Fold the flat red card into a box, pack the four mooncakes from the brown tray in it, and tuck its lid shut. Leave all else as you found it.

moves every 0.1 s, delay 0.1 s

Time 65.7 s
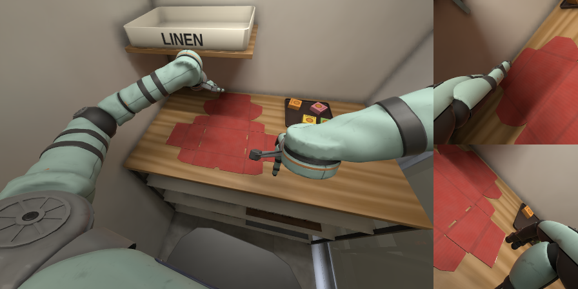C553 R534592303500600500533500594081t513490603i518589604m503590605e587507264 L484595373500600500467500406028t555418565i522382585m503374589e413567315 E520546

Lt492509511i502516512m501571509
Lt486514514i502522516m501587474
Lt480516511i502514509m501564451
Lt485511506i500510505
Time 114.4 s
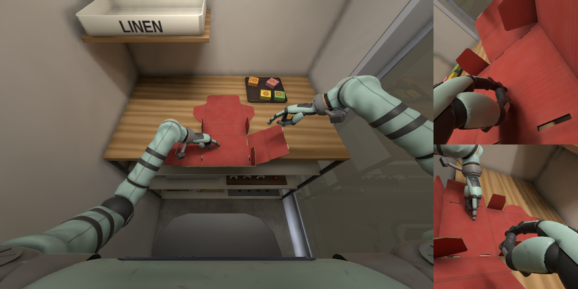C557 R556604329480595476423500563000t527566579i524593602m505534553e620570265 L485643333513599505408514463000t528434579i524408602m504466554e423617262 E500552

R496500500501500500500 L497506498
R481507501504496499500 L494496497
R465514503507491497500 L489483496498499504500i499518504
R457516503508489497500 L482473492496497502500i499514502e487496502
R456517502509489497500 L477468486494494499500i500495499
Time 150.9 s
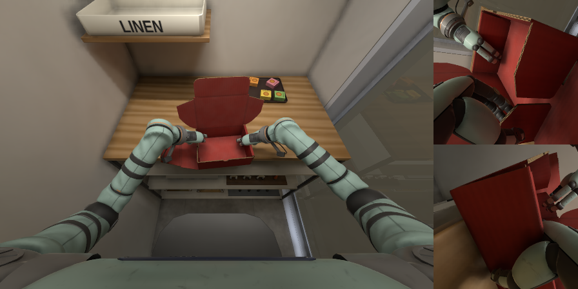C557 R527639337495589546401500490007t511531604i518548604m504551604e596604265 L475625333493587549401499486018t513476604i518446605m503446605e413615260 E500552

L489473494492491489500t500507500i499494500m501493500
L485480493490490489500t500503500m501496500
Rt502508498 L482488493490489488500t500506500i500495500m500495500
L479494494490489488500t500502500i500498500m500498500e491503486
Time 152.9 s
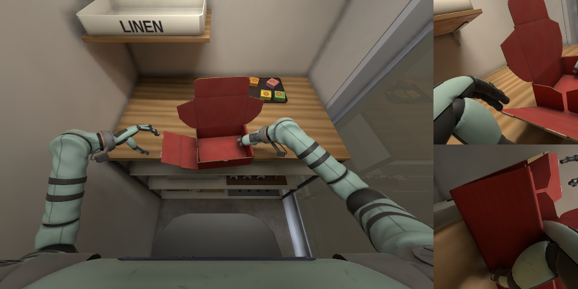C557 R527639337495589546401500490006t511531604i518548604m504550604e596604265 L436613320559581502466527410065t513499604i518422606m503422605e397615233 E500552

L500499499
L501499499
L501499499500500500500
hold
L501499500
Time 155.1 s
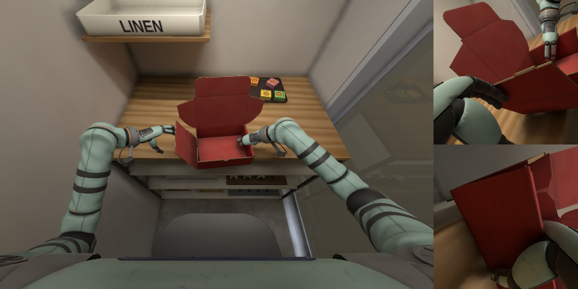C557 R527639337495589546401500489006t511531604i518548604m504550604e596604265 L452615322532594511433530432070t512502604i518420606m503420605e403617243 E500552

L524491506509512511500
L527492506509512511500
L527496506509511511500e513498522
L526500506510511512500i500499499e515499519
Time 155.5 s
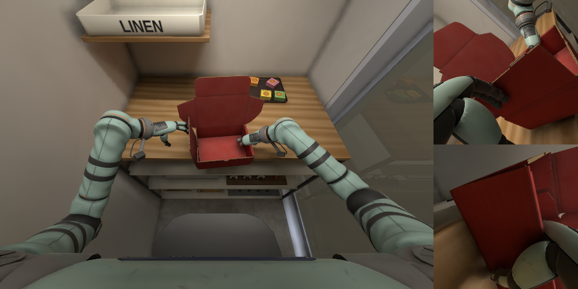C558 R527639337495589546401500489006t511531604i518548604m504550604e596604265 L462612325517597520417525449070t512502604i517420606m503420605e405614254 E500552

L524504505510511512500e514499516
L522507505509511511500i501497499e514500512
L521511505509512511500
L519514505509512512500i501494500
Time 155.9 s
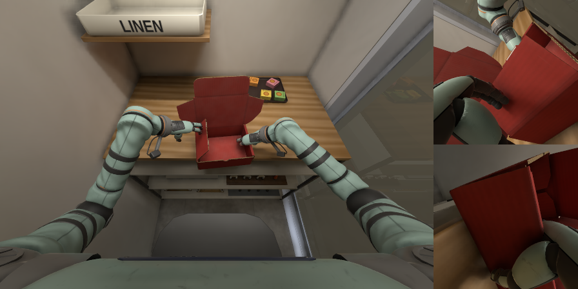C557 R528639337495589546401500490006t511531604i518548604m504550604e596604265 L472614328504595532407515467068t512502604i517423605m503420605e411614261 E500552

L514515504509511512500i501494500
L511516503508510511500t500497500i501499500m500502500
L508514502505507507500t500494501i500505500
Rt501509497 L504512502t501485501i500512501m500505500
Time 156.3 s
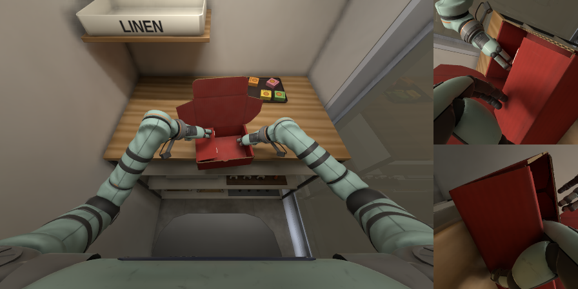C557 R527639337496589546401500490006t511531604i518548604m504550604e596604265 L478620331494589544401501485070t512502604i518419605m503420605e415614263 E500552

L503509501t501473499i500519500m500509500
L503508500t502471496i500521499m500511499
L503506500t502470492i500522496m500512498
L504506500t500507499i500495499m500502500
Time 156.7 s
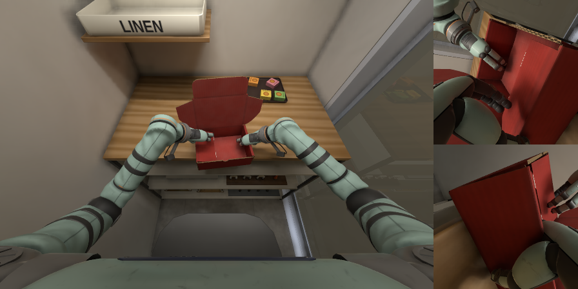C557 R527639337496589546401501490006t511530604i518548604m504550604e596604265 L479625331493588546401499487041t512485605i517435606m503429605e416615262 E500552

Ri499495499 L505507500t501510500i500490500
Ri499496499 L504509500t502508500i501489501m500499501e505504494
L500508500t502504499i501495500
L497507499t501497500i501498500m500502500
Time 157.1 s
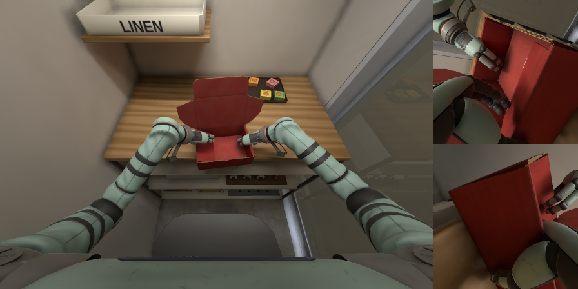C557 R527639337495589546401500490007t511530604i518547605m504550604e596604265 L480628332493589546401499487048t512491605i517430605m503431605e417616260 E500552

L496507499t501491500i500505500m500502500
L496506499t500491500
L496506499t500493500i500507500
L496506499t500495500i500507500m500502500
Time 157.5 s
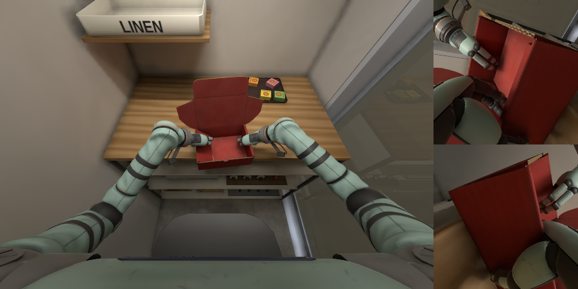C557 R527639337496589546401500490007t511530604i517547605m504550604e596604265 L479631331494589546401499487041t513486604i517430605m503434605e416617258 E500552

L496506499t500496500m500503500
L496505500t500496500i500506500m500503500
L498503500t500496499i500506500m500504500
Lt500496499
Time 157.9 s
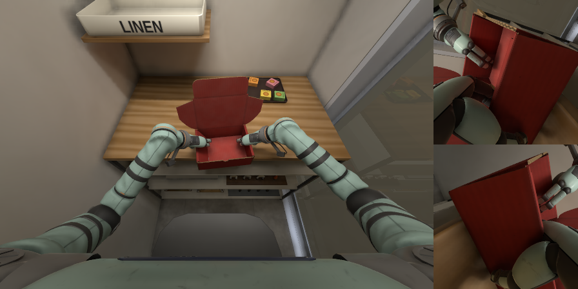C557 R527639337496589546401500490007t511530604i517547605m504550604e596604265 L477634331494589546401499487032t513481604i517435605m503437605e415617257 E500552

Lt500496499i500505499m500503499
Lt500495499i500506499m500503499
Lt500494499
R500499500500500500500 Lt500493499i500506499m500503500
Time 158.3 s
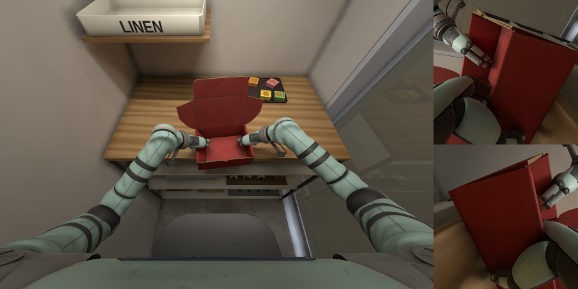C557 R527639337496589546401500490007t511530604i517547605m504550604e596604265 L477634331493589546401499487026t513478604i517439605m503440604e415617257 E500552

Lt500492498i500506499m500503500
Rt501510497i500495498 Lt501491498i500507499m500503500
Lt501489498i500507499m500503500
Lt501488497i500507499m500503499
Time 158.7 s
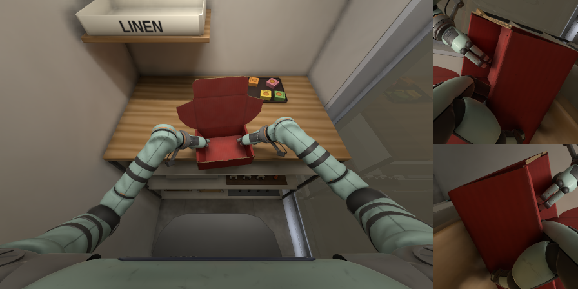C558 R527639337496589545400501490006t511530604i518548605m504550604e596604265 L477634331493589546401499487022t513477604i517441605m503443604e415617256 E500552

Lt501487496i500508498m500504499
Lt501485496i500509498m500505499
L499498499i500510498
L498498499t501483495i500511498
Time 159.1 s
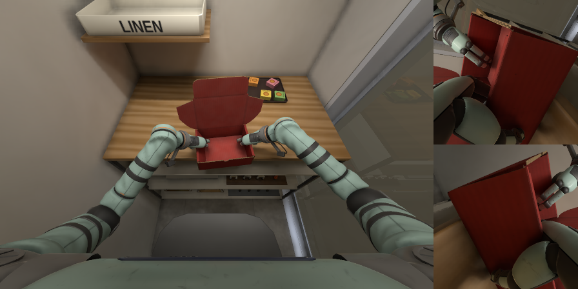C558 R528639337496589546400500490007t510530604i518547604m504550604e596604265 L477634331493589546401499487020t513476604i517442605m503444605e415617256 E500552

Lt502482494i500512497m500506498
L498498500t502481493i500514496m500507497
L497498500t502480493m500508498
Lt502479492i499515495m501508497
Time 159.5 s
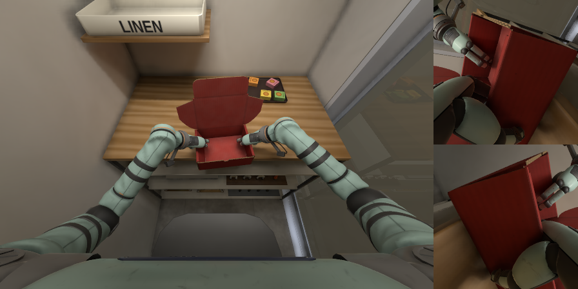C558 R527639337496589546400500490006t510530604i518548605m504550604e596604265 L477634331494589546401499487018t514474604i518443605m503445605e414617256 E500552

L497499500
Lt502478492i499516495
Lt502477491i499517495m500509497
L498498499t502477490i499517494m500510496
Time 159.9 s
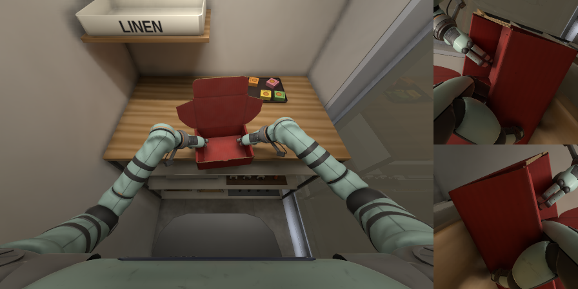C558 R527639337496589545400500490006t511531604i518548605m504550604e596604265 L476634331494589546401500487018t514474604i517443605m504444605e414617256 E500552

Lt502476490i499518494
Lt502475489i500519493m500511495
Li500520493
Lt503474488m500512495
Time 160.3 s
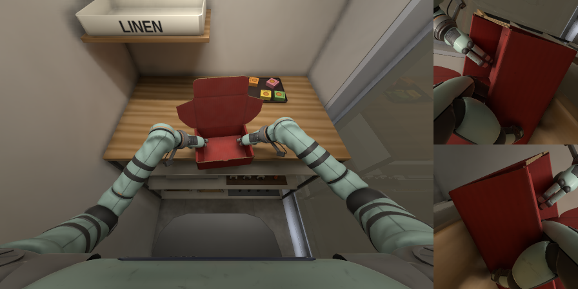C558 R527639337496589545400500490006t511531604i518548605m504550604e596604265 L476634331494589546401499488017t513473604i517443605m503444605e413617256 E500552

Lt503473487i500520492
hold
Lt503471486i500520492m501511496
Lt503475489i499516495m501509497
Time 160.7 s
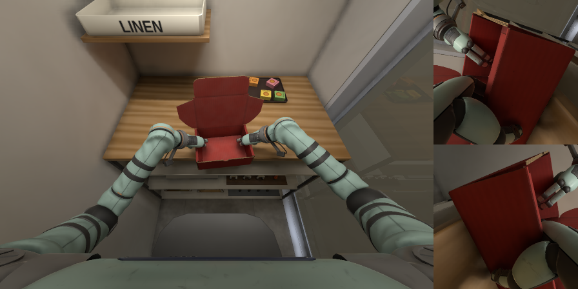C558 R527639337496589545400500490006t511531604i518548605m504550604e596604265 L476634331493589546401499487011t514471603i518447604m503448604e413617256 E500552

L501498499t503474487i498515494m501508497
L501497499t503474486i498514494m500508497
Lt504471483i499517492m500511495
L501497500t505470483i501518492
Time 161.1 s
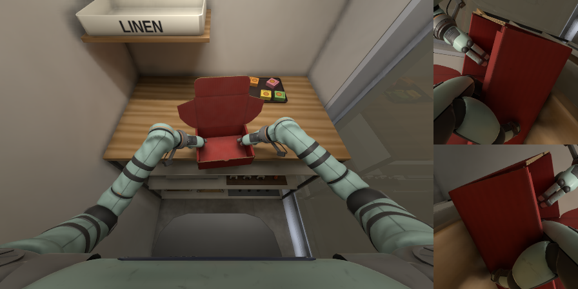C558 R528639337496589546400500490006t510530604i518548605m504550604e596604265 L475633331493589546401499487004t513467602i516451603m504451603e413617256 E500552

L501496499t505469482i499519491m501512495
L501496499t505468481
hold
hold
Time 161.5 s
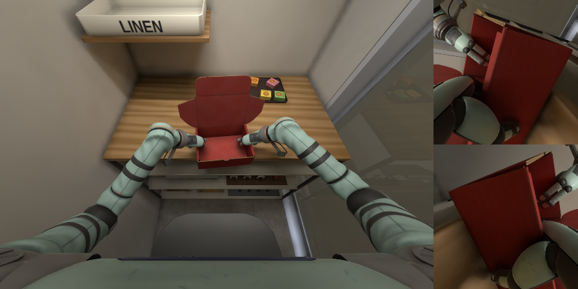C558 R528639337496589546400500490006t510530604i518548605m504550604e596604264 L475633331493589546401499487003t513467603i518452604m503451604e413617257 E500552

L500504499
L500509499t504474486i498515493m501510495
L501511499t502480491i498511495m501508496
L501511499t502484494i498508497m501506497
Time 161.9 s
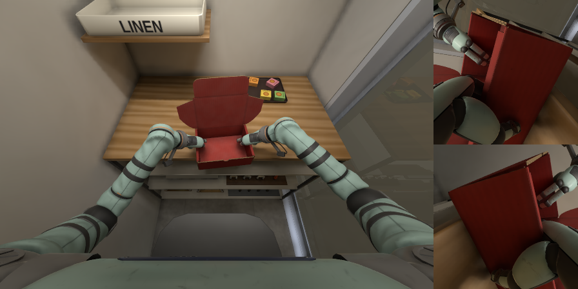C558 R528639337496589546400500490006t510530604i518548604m504550604e596604265 L475635331493589546401499487003t514467603i519452604m503451604e413617256 E500552

L501513499t502486494m500503499
L500514500t503487495i499506498
L499512500t503488496i500505499m500502500
L499510500t503490497i500504499m500502500
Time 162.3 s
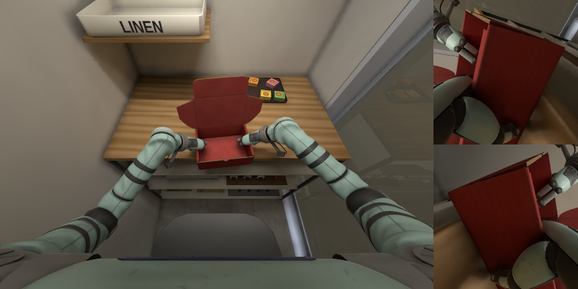C557 R528639338496589546400501490006t510530604i518548604m504550604e596604265 L475638331494588546401499487005t511469603i517452604m503452604e413618255 E500552

L499512500
L499514500t503491497
Li500503499m500501499
L498512501i500502499
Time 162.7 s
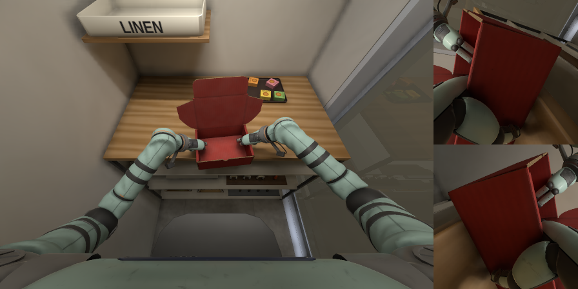C557 R527639338496589546400501490006t510530604i518548604m504550604e595604266 L475639332494589545401500487005t510470603i517453604m503452604e413618255 E500552

L498512501t503491497
hold
R499499500t502513496i499494498m500499500 L498511501t504488497i500503499
R499496500t503519493i499490496m500497499 L498506500t504483494i500506498m500503499
R499494500t503519492i499489496 L498501500t504482493i500507497e502502495
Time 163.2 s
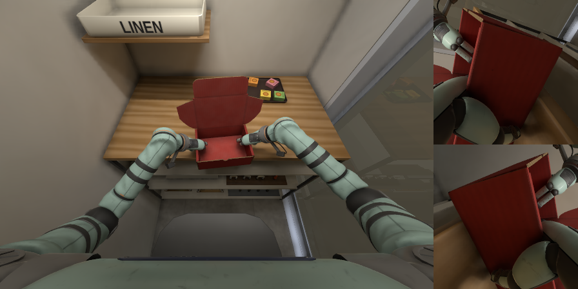C557 R527639338496589546400501490006t510530604i517547604m504550604e595604266 L476639332493589544401499487006t510471604i517453603m503452603e414618256 E500552

R499492500t503520492m500497499 L499496500t504482493m501504499
R500490498 L501490499i499508497
R500490497i500489495 L502486498
R499492498 L501486498
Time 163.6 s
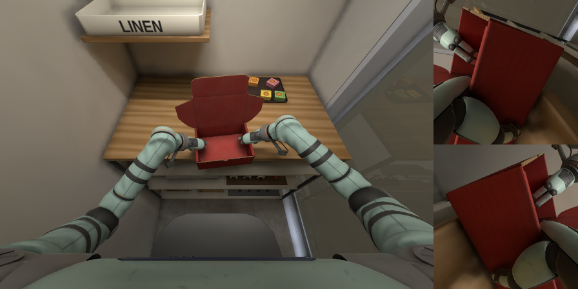C558 R528636337496589546400501490005t510531604i517547605m504549604e597603265 L476637331493589545401499487005t511470603i517453604m504452604e414618254 E500552

R493495503500502500500 L495491507501503500500i500508497
R487497508500504500500 L489495516500505500500
R484499510500505500500 L486498520500505499500
R483499511500505500500 L485498521500505499500
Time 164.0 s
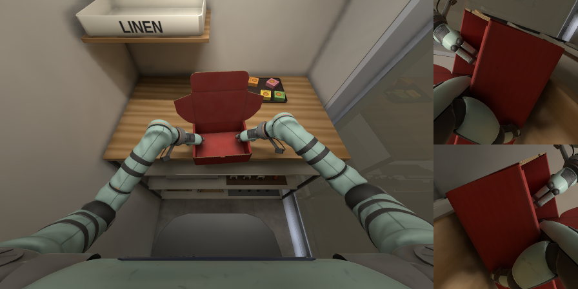C557 R524634340498589546400500494005t511530604i519547604m504548604e595603267 L472634336495589546400498491005t511470604i517453604m504452604e411615259 E500552

R484498510500505500500 L485498520500506499500
R485498508500505500500 L487497519501506499500e497492514
R491499505 L493497511
R497499501501501500500
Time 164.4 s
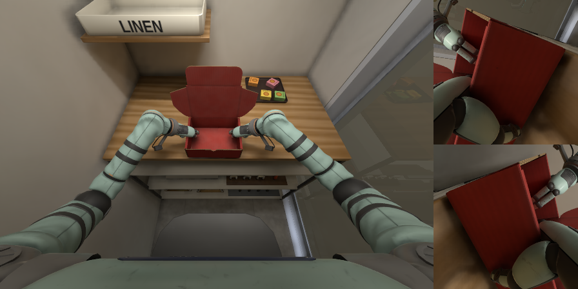C558 R519634344501589546400501502005t511530604i519547604m504548604e589604271 L467634344499589546400499499005t511470604i518453604m504452604e409611264 E500552

R499498499
L501497499
B501500500
B508496500
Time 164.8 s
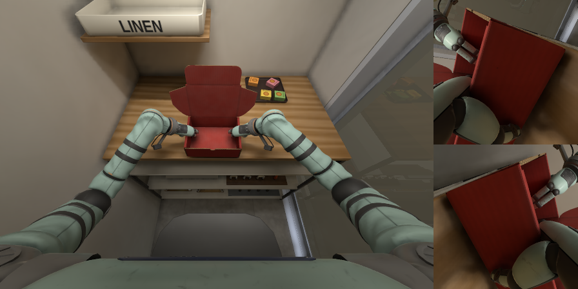C558 R518634344501589546400500502005t511531604i519547604m504548604e588604271 L466634344499589546400499499005t511470604i518453604m504452604e408611265 E500552

B521490501
B535485501
R503503505499500501500 B544481501
B547479501
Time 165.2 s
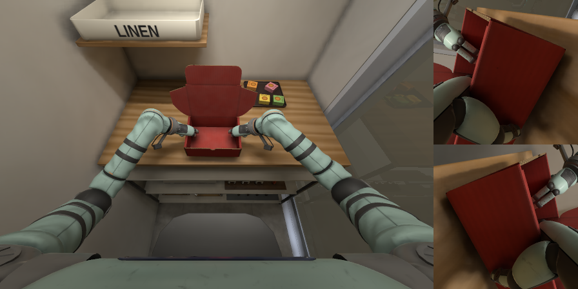C557 R519634345502588547400501502005t511531604i519547604m504548604e588604271 L467634346499588547400500499005t511470604i518453604m504452604e409611265 E500552

B545479501
B537483501
B525489501
hold
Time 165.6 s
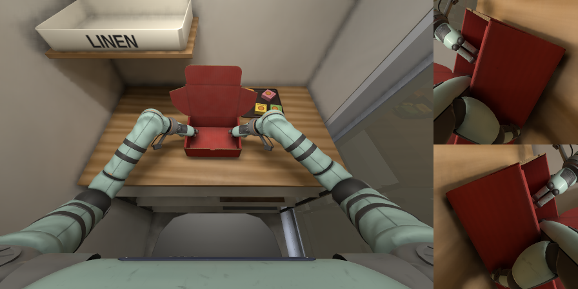C558 R518635343501589545400500503005t511531604i519547604m504548604e587604267 L466634343499589546400499499005t511470604i518453604m504452604e407610261 E500552

hold
hold
hold
hold
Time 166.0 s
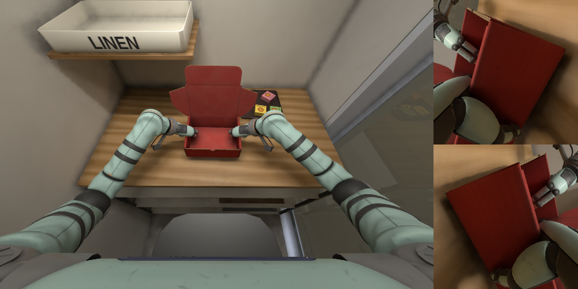C557 R519634344501589547400500503005t511531604i519547604m504548604e589604272 L466634344499588547400499499005t511470604i518453604m504452604e409611266 E500552

hold
hold
hold
hold
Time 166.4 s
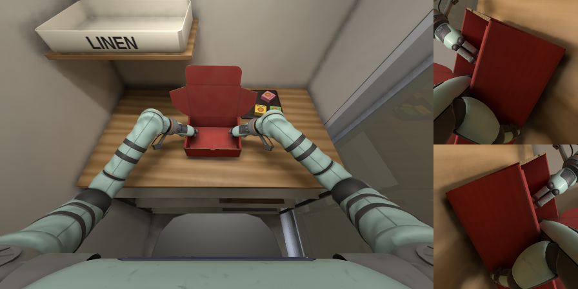C558 R518634344501589546400500503005t511531604i519547604m504548604e588604271 L466634344499589546400499499005t511470604i518453604m504452604e408610264 E500552

R499502498 L500501498
R499506500 L501506499
R499508500 L501507500
R499507499t501516494i499491497m500499500 L501506499t502487495i500506498
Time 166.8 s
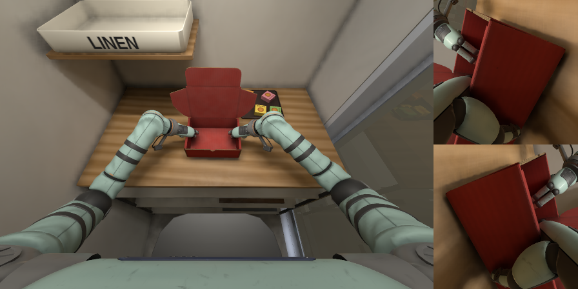C558 R518636344501589546400500503005t511531604i519547604m504548604e588605271 L466636344499589546400499499005t511470604i518453604m504452604e409611265 E500552

Rt500505498i499497499 L501503498t500495499i500502500m500501500
R500500498t500499500i500501500m500501500 Lt500501500i500499500m500499500
R500500499t500499500i500501500m500501500 Lt500501500i500499500m500498500
Rt500499500i500502500m500502500 Lt500501500i500498500m500498500
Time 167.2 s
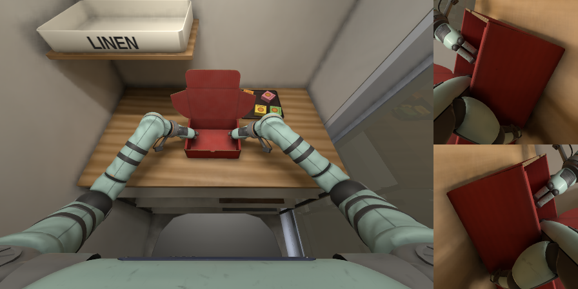C558 R518638344501589546400500502007t511529604i518548605m504549604e588605270 L466638344499589546400500499008t511472604i518452604m504452604e409611264 E500552

Rt500498500i500502500m500503500 Lt500501500i500497500m500497500
Rt500495500i500505500m500505500 Lt500503500i500496500m500496500
Rt501495500i500505500m500504501 Lt500503499i500498500
Rm500503501 Li500499500
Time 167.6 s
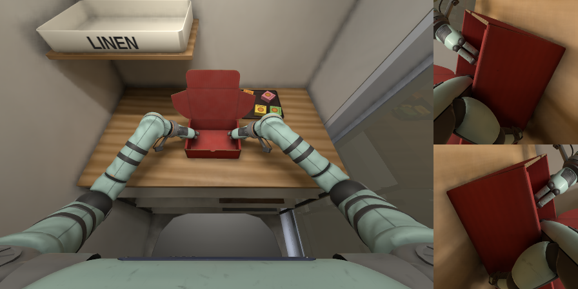C558 R518638344501589546400500502015t511525604i519552605m504553604e587605270 L466638344499589546400500499013t511474604i518449604m504448604e409612264 E500552

Rt501499500i499502500 Lt501502500i500498500m500498500
Rt501498500i499503500m500503500 Lt501504501i500495501m500496501
Rt501495500i499506500m500506500 Lt501506501i500492501m499493501
Li500493501
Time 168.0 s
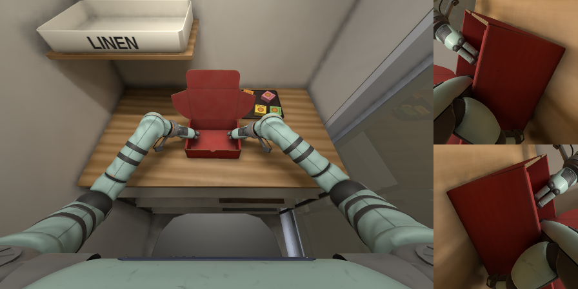C558 R518638344501589546400500502021t512522604i518556605m504556605e587605270 L466638344499589546400500499020t512477604i518445605m504445605e409612264 E500552

hold
hold
hold
R500495498t500497500i500503500m500503500 L500495499t500502500i500498500m500498500
R499477496 L499476495t500503500i500497500m500497500
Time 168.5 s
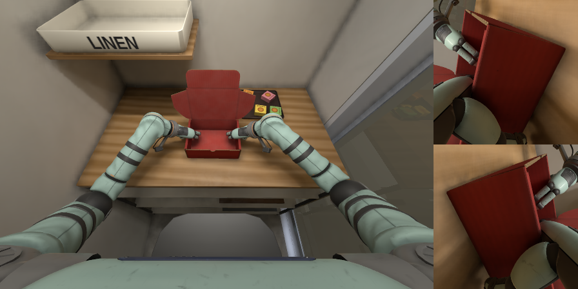C558 R518638344501589546400500502030t513518604i517560605m503560605e587605270 L466638344499589546400500499029t512481604i518440605m503440605e409612264 E500552

R500458493 L498456491i500498500m500498500
R504450489t500497500i500503500m500503500 L494449487t501505500i500496500m500496500e483485510
R509453486500501500500 L490452485499499499500t501503500i500498500m500498500e482485508
R517468488499507501500t500496500i500504500m500503500 L489468491495494495500i500498500m500498500e487490504
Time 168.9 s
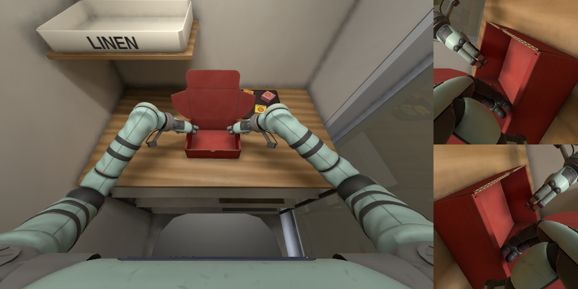C558 R519623341501589546400500503036t512515604i517563605m503564605e592600273 L465623341499588547400500499035t512484604i518437605m503437605e404607266 E500552

R523485494498514502500i500502500 L489484498492490491500
R526495497498518502500t500496500i500503500m500503500 L490492502491488490500
R527497498499519501500e510503485 L489493502491487490500
R527497501499518501500t500497500i500503500m500503500e507504487 L489493502491487489500
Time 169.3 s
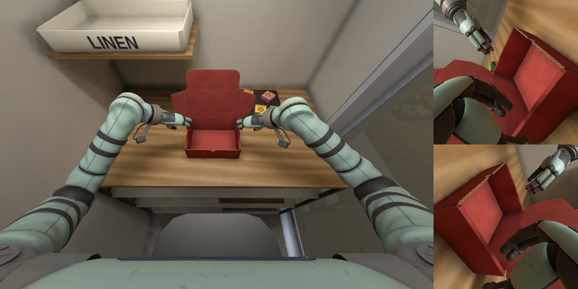C558 R528615338507590544402498521043t512512604i517567605m503567605e599597270 L460614339504593538402510486039t513486604i518435605m503435605e399604267 E500552

R524498505498518502500 L489493501491487489500m500501500
R521501511498519502500t501497500i500503500m500503500 L489493501491487490500
R519503517499519501500 L489493502491487490500t500499500i500501500
R519503520499518501500t500497500i500503500m500503500 L489494502491487489500
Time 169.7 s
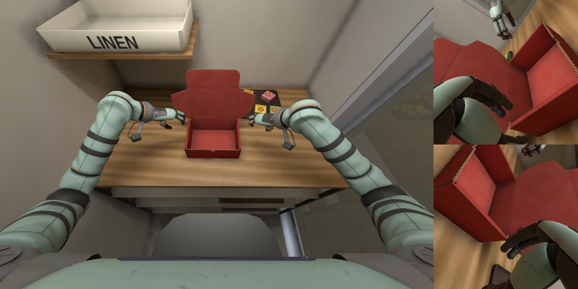C558 R539615341517591538412496548048t512509604i517570605m503570605e602598266 L456611340513596526409522464038t513486604i518435605m503435605e397604265 E500552

R519503520499518502500t500498500 L489494501491486489500
R518503520499519502500t500497500i500503500m500503500 L489494501491487490500e499502494
R518503520499519501500 L489493501491487490500i500501500e500502495
R518503520499519501500t500497500i500503500m500503500 L489493501491487490500
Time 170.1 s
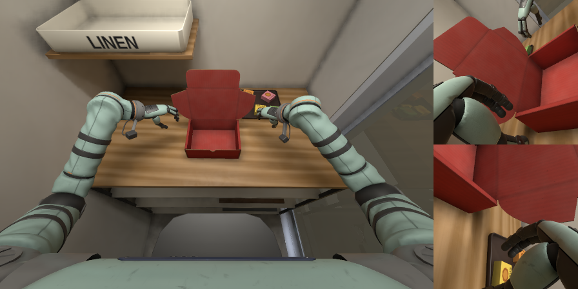C558 R548617350524593530429495570054t513506604i517573605m503573605e599599267 L451609340524596516423529443037t513485604i518436605m503436605e395605262 E500552

R518503520499519501500 L489494501491487490500
R519503520499518501500t500497500i500503500m500503500 L489494501491487489500m500501500
R518502520499518502500 L490494501492487489500i500501500
R517502521499519502500t500497500i500503500m500503500 L490494502492487490500t500499500
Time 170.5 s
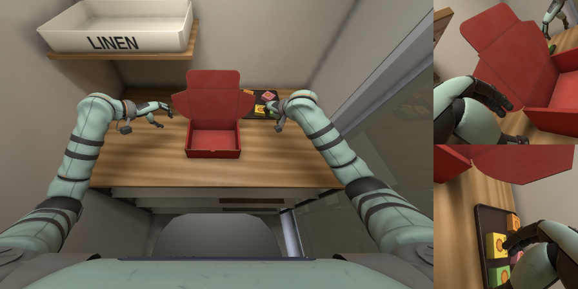C558 R557619359529594520452496588060t513503605i518576605m503576605e594600272 L447607341537592509441531425037t513485604i518437605m503436605e394605259 E500552

R515503522499519501500 L491494504491487490500t499500500
R512504524499518501500t500497500i500503500m500503500 L492494506491487490500t500499500
R510503526499518502500 L493494506491487490500
R509503526499519501500t500497500i500503500m500503500 L493494507491487489500t500499500m500501500e503502501
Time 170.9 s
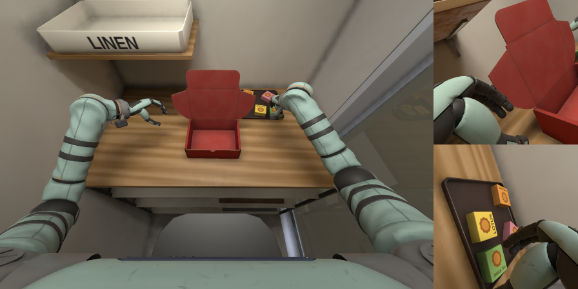C558 R563621369530595509479497598066t513500605i518579605m503578605e588598279 L443604343550586505463527411035t513485604i518438605m503437605e393605258 E500552

R509503526499519501500 L493494507491487489500e504503502
R510503526499518501500t500497500i500502500m500503500 L493494507491487490500t500499500
R509502524500517501500 L494494507492487490500t499500500
R505500514500510501500 L494494507492487490500t500499500
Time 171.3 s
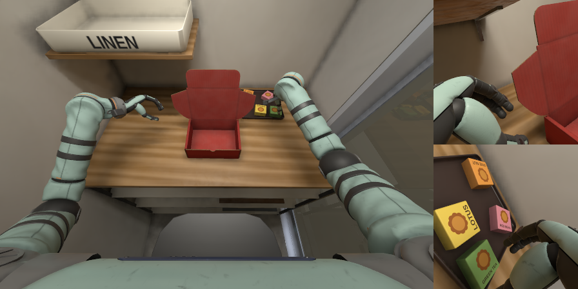C558 R568623380528596498508500600072t513497604i518582605m503581605e578592289 L440602346563578505485518403034t513484604i518438605m503438605e393605258 E500552

R501499504 L494494506491487490500t500500501
L494494506491487490500t500499500i500501500m500501500
L496494509492487489500
L505495520496486489500
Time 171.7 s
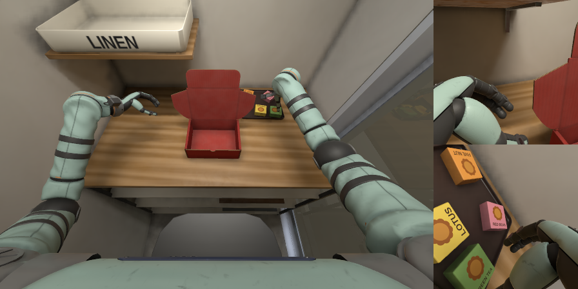C558 R569624384527596495517500599074t512496604i518582605m503583605e575589292 L438600350573568508507505400034t513484605i518438605m503438605e393605258 E500552

L514495528500486490500e527510516
L512496519501491494500e522508511
R501498499 L506498506
L501498499501499500500
